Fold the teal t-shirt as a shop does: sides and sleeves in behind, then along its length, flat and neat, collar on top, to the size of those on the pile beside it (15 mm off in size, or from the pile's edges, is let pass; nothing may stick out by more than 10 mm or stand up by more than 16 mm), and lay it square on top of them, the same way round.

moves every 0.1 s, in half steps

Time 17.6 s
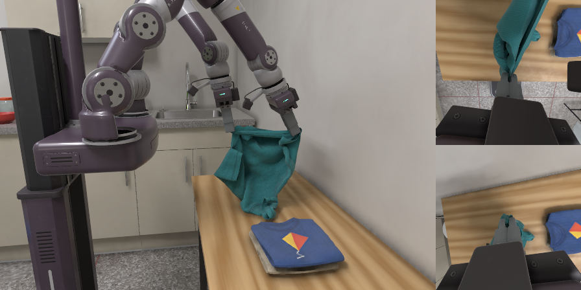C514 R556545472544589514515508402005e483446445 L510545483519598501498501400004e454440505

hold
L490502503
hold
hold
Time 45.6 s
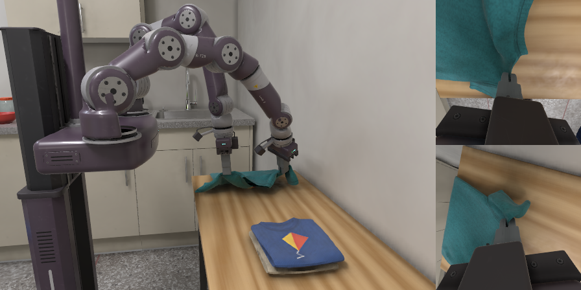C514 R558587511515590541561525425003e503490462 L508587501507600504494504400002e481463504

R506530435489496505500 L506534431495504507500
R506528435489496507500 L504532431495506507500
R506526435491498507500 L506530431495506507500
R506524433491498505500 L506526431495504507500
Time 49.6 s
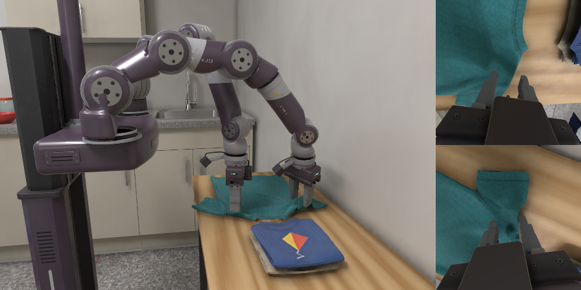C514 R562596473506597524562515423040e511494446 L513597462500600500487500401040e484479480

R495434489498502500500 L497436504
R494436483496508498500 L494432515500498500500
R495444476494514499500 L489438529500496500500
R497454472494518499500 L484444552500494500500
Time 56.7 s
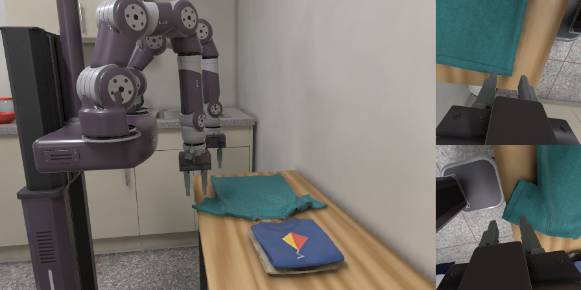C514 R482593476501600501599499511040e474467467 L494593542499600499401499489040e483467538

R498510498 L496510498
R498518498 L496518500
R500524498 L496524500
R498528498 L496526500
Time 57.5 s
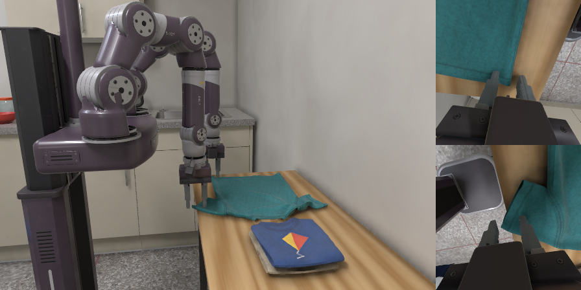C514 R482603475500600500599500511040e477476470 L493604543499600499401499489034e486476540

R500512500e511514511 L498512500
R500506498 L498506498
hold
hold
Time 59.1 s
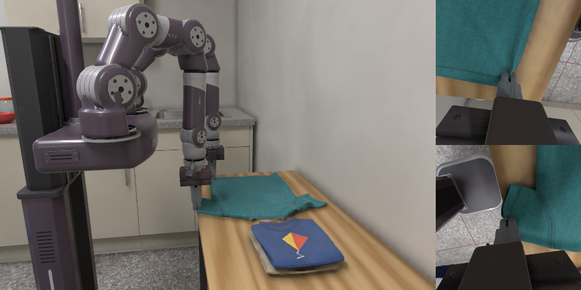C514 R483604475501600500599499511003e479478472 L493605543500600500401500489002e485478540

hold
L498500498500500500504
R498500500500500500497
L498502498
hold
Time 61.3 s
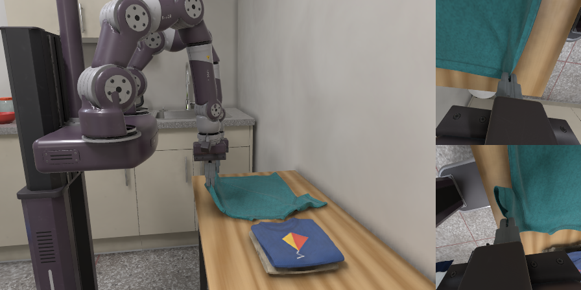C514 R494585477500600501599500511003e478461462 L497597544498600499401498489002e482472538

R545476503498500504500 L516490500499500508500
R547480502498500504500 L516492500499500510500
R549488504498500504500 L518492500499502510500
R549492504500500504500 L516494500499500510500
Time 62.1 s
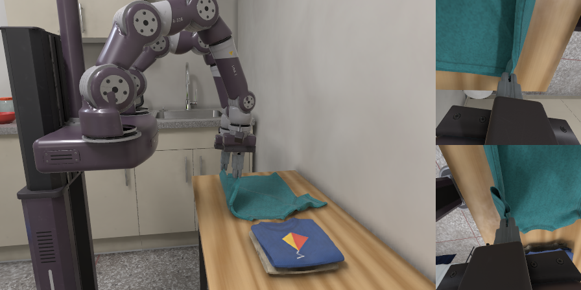C514 R515580479492600499599508510003e488464459 L505595544485599498402485490002e487474537

R547506504500500502500 L518500500499500510500
R547510502498500504500 L516502500499500508500
R547514502498500504500 L516502500497500508500
R545518503500500504500 L516504500497500510500
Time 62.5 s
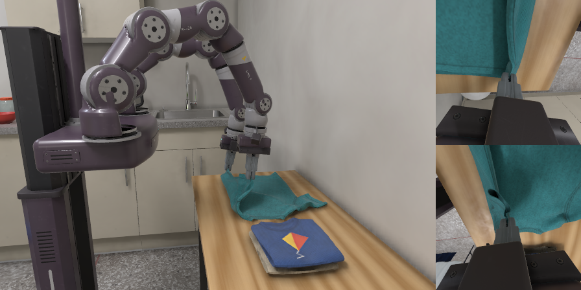C514 R525582480489599499599511511003e494470459 L508596545478597496403478490002e490478537

R543522503500500504500 L516504500499500510500
R541526503500500504500 L514506500499500510500
R536532502498500504500 L512508501499500510500
R532534502498500504500 L510508499499500510500
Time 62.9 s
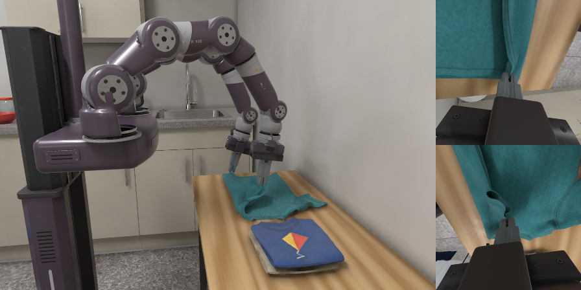C514 R534587481485599498598515511003e501480460 L512597545470595495405470490002e493484538

R529538503500500504500 L510510499499500510500
R522542501500500504500 L508510499499500510500
R516542500500500504500 L504512500497500510500
R510538499 L504510500499500508500
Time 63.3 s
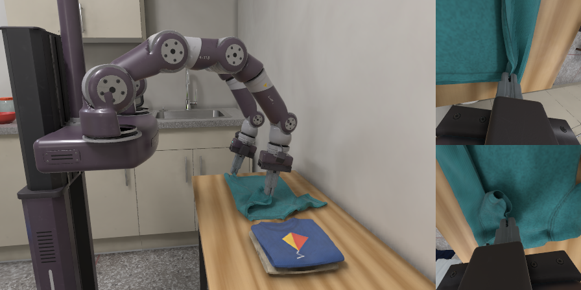C514 R539596482481598498598519511003e506491461 L514600545463593494408463491002e496490538

R504528500500500502500 L500508498499500508500
R500520498 L500504498
Re513508506 L498502498
R498502498500500500500
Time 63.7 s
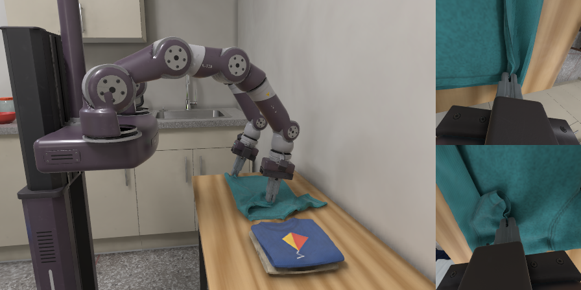C514 R540601482480598498597520511003e507496461 L514602545460591494409459491002e498493538

hold
Re511500505
Re511498505
hold
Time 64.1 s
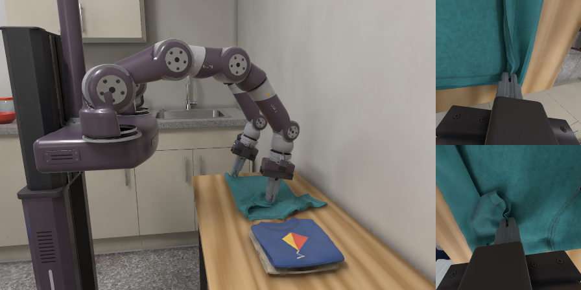C514 R540601482480598498597520511003e507496461 L514602545460591494409459491002e497493538

hold
R496492498 L498496498
R494484497 L496494498
R490476497 L494490499
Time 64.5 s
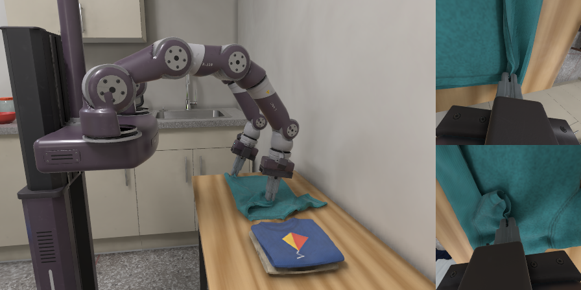C514 R540599482481598498598519511003e507494461 L514601545460591494409459491002e497493538

R485470496500500498500 L492488499500500498500
R481464496 L490488497
R477462495500500498500 L490488497502500498500
R475466495500500498500 L490490497502500498500
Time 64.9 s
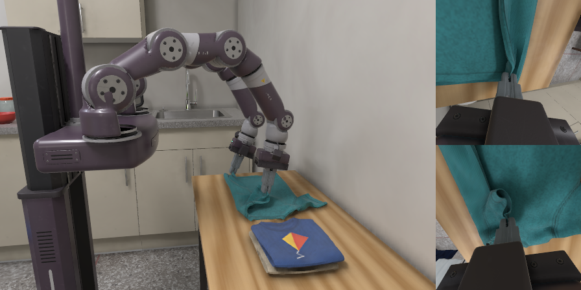C514 R536592481483598498598517511003e504486461 L512599545461592494408461491002e496489538

R473468495 L490490497502500496500
R467468494500500500500 L486492498
R461468493 L486492498500500496500
R457472491 L484494498
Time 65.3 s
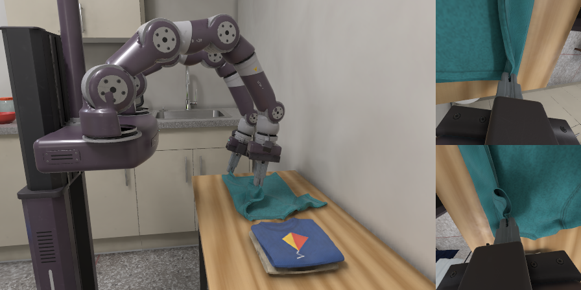C514 R529586480484599498598516510003e500477460 L510598545464593494407464491002e495486538

R461476491 L486494498500500496500
R475486493 L490496499
R491498495498500504500 L496498500500500502500
R510516497499500508500 L500504500501500506500
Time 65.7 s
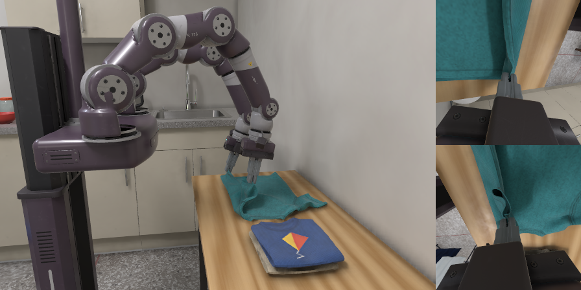C514 R525584479482598497598518510003e498473460 L508597545464593494407463491002e494484538

R524528499499500508500 L506508499501500506500
R526536501499500508500 L508508499499500508500
R524538501501500506500 L506508499499500508500
R520538502500500504500 L504508500
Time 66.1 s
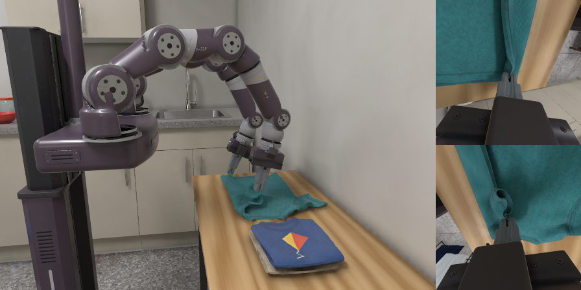C514 R531592479476597497596524510003e503483460 L510600545459591494409459491002e496489538

R516536500500500502500 L504508500500500502500
R512534499500502502500 L502506498
R508532499500502502500 L502506498500500502500
R504524500500500502500 L500504498
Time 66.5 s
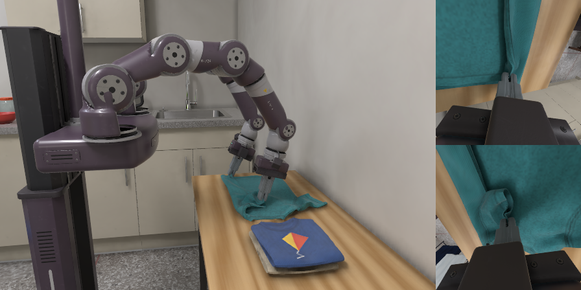C514 R533600480474596497596526510003e506492460 L511601545458590494410457491002e497492538

R502516500 L500502500
Re511508505
R498500498500500500500
L498498498
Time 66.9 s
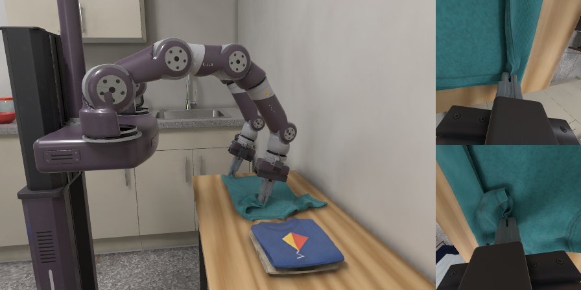C514 R534601480473596497596527510003e507494461 L511602545458590494410457491002e497492538

hold
R500498498
R504498500500500498500 L504498500
R508498499 L508498499
R510498501502500496500 L510498499
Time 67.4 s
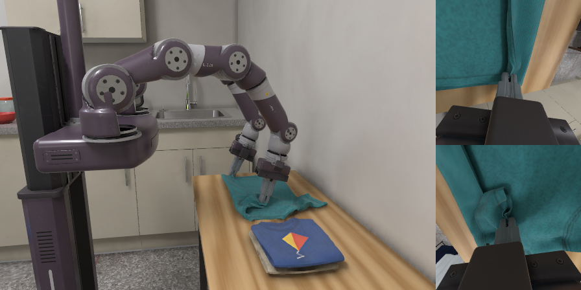C514 R535601480474597497596526510003e507495461 L512602545458590494410457491002e497493538

R510498501502500496500 L508498499
L504498500
R500498500500500498500
hold
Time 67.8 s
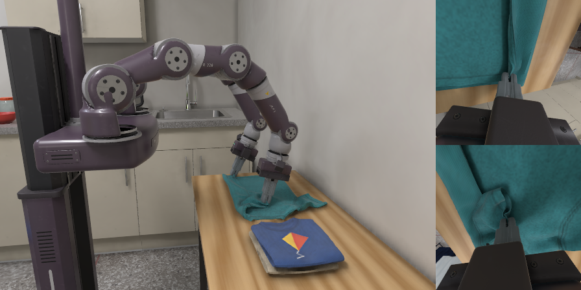C514 R536601480477597497597524510003e507494461 L513602545458590494410457491002e498494538

R498498498
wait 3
R498498496
hold
hold
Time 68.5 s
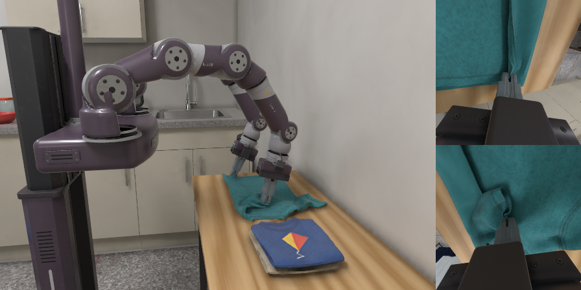C514 R536601480477597497597524510003e507494461 L513602545458591494410457491002e498494538

hold
hold
R504498500500500498520 L504498500500500496520
R510498501502500496500 L510498501501500492500
R518500502501500492500 L518498502503500488500
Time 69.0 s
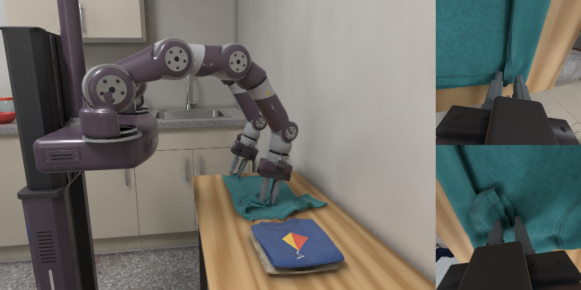C514 R538601480478598497597522510023e508494461 L515602546461592494408461491022e497493538

R527500503503500488500 L527498503502500484500
R535500504502500486500 L532498502502500482500
R539498503502500484500 L537498504502500482500
R539498505502500484500 L537498504504500481500
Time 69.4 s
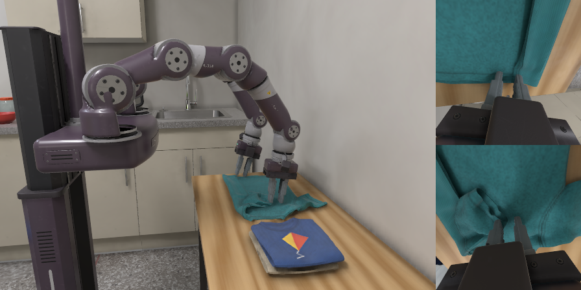C514 R546601481489599499599511510023e508495460 L522602547473596496404473490022e497491538

R537496504502500484500 L537496504504500481500
R530486500502500486500 L531486502502500482500
R526474497503500488500 L527476503502500484500
R521466493501500490500 L525470503502500486500
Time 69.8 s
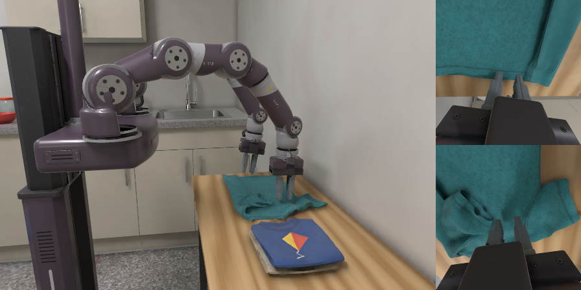C514 R552598481498600500599502510023e508493460 L529599548485599498402485490022e496488538

R519464494501500492500 L524470501503500488500
R519468494 L526470501501500490500
R517472492 L527472503501500492500
R517474492 L527472503501498492500
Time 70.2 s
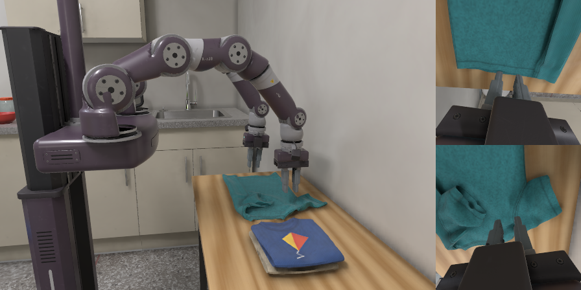C514 R556592480501600500599499510023e508489458 L535593548492600499401492490022e495484537

R515474492 L527472503501498494500
R513476492 L529472503501498494500
R513478492 L529474503501500494500
R511480495 L525478503501500494500
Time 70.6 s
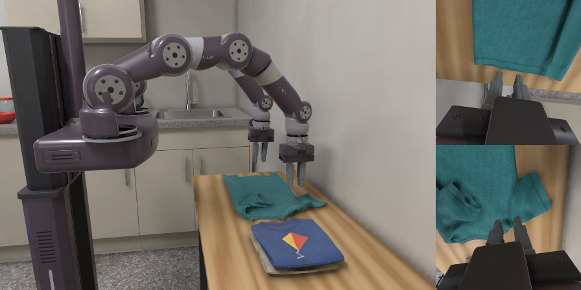C514 R560587479501600500599499511023e508488457 L541588549496600499401496489022e494482537

R509484493 L523480503499500494500
R507488493 L518482502500498496500
R503490496 L512488501
L506494499502500498500
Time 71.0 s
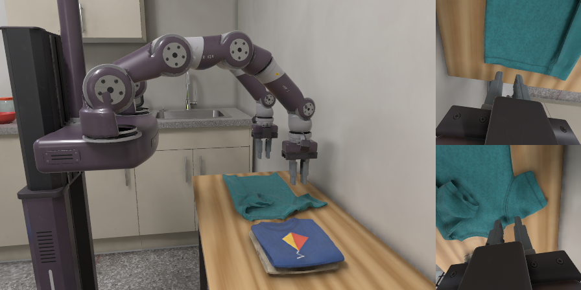C514 R561585478501600500599499511023e509487456 L545585550499600499401498488022e495481537

hold
hold
hold
B504500500
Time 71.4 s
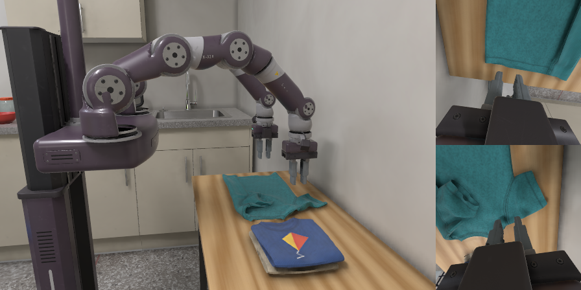C514 R561585478501600500599499511023e509487456 L545585550499600500401499488022e495481537

B515500500
B528500500
B535500500
B532500500
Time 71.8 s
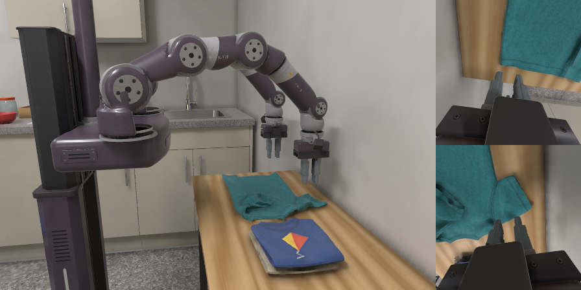C514 R573585480500600500599500511023e518488457 L557586552499600500401499488022e504482538

B520500500
hold
L484488498500500498500
hold
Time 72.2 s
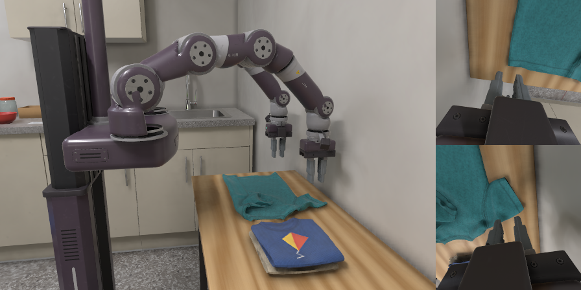C514 R575584480501600500599499511023e523486458 L558585552500600500401500488022e509480539

hold
hold
hold
hold
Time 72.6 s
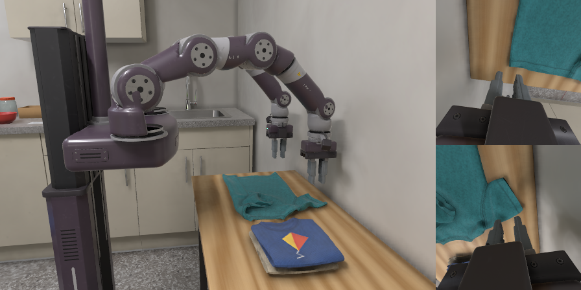C514 R576585480500600500599500511023e523488458 L560586552499600499401499488022e509482539

hold
hold
hold
R500504504500500500514 L498504496500500500511
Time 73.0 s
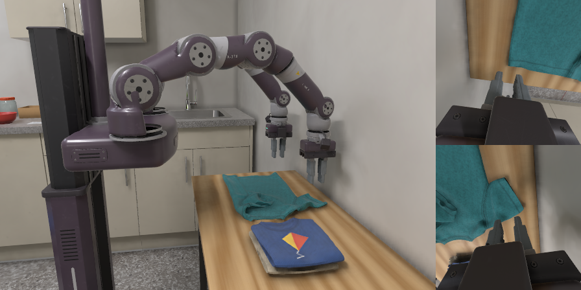C514 R576585480501600500599499511023e523487458 L559585552499600500401499488022e509481539

R501510510500498500500 L495508495
R502518518500496500500 L493516493
R503524522500496500500 L491524491
R503528522500496500500 L491528491500502500500
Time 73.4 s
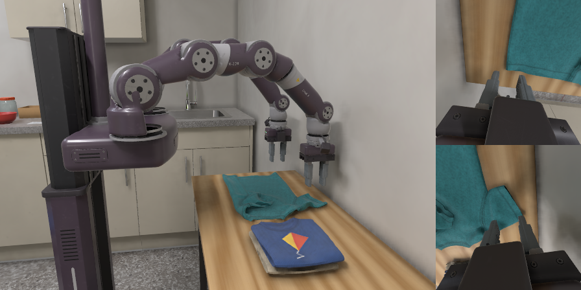C514 R576590484500600500599500513037e524493460 L558590551499600499401499488033e510483539

R502530520500496500500 L493528493
R502530516500496500500 L495528495502502498500
R501530512500496500500 L495528495
R501530508 L495530495
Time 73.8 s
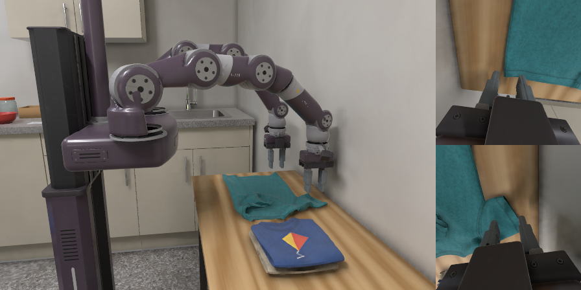C514 R577596488499600500599501516037e524501462 L557596550500600500401500490033e511487538

R500532504502496498500 L498532496
R498532502 L498532498
R498532500 L498532498
R498526498 L498526498
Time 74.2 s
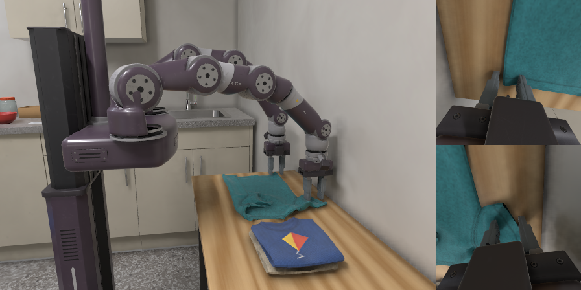C514 R577603488500600500598500517037e525508463 L557604549500600500401500490033e512493538

R498518498 L498518498
L498506500
R498506498 L498502500
hold
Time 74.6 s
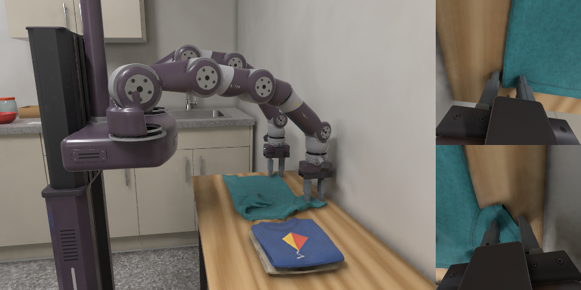C514 R578604488500600500598500517037e525510463 L557605550500600500401500490033e513495538

hold
R498506498500500500493 L498502498500500500493
R496506498
R496506498500500500493 L496504498500500500493
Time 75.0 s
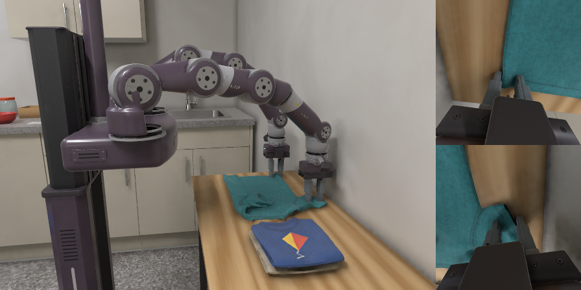C514 R577604488500600500598500517023e525510463 L557605549500600500401500490019e513495538

hold
R496506498500500500493 L496504498500500500493
hold
R496506498500500500494 L498504498500500500495
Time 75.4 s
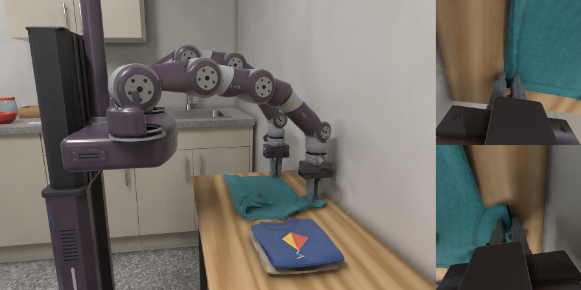C514 R577604488500600500598500518010e525510463 L557605549500600500401500490006e513495538

hold
R498506498500502500497 L498504500500500500497
hold
R498506498500500500497
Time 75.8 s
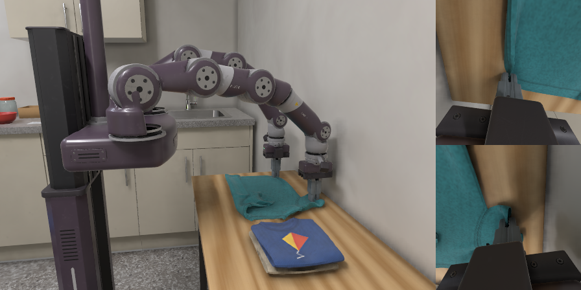C514 R577604488500600500599500517003e525510463 L557605549500600500401500490003e513495538

hold
L498504498500500500497
R498504498
R496498498 L496500498
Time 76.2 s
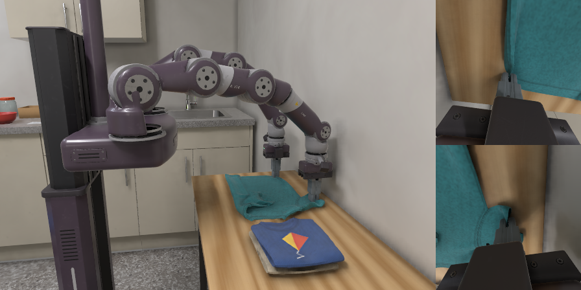C514 R577604488500600500599500517003e525510463 L557605549500600500401500490003e513495538

R496490498 L496496498
R494476497 L496488498
R490464497 L494480499
R486456498 L492476499
